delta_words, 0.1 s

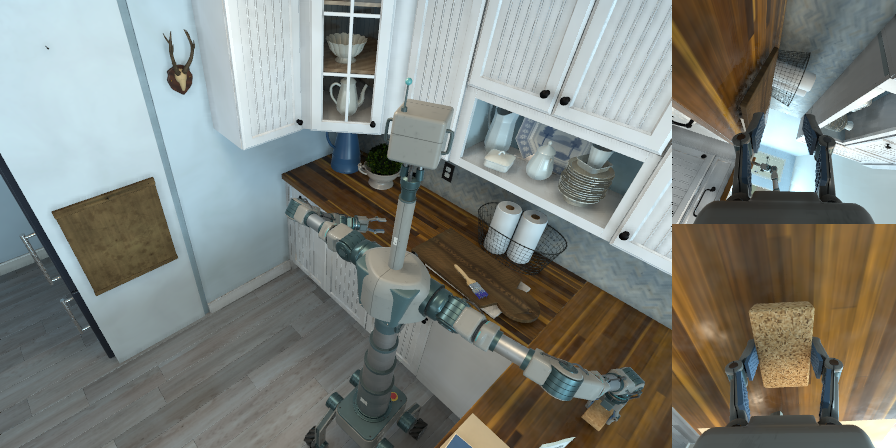R 984 1411 679, 2 100 0, 61 -1 -79, 61. L 281 1332 1592, 99 12 8, 9 -95 29, 50. Base. Camera 1469, 2 64 77, 100 -3 0

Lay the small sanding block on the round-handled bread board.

R left 1 up 7 away 1 close 10 L right 0 tipaway 0
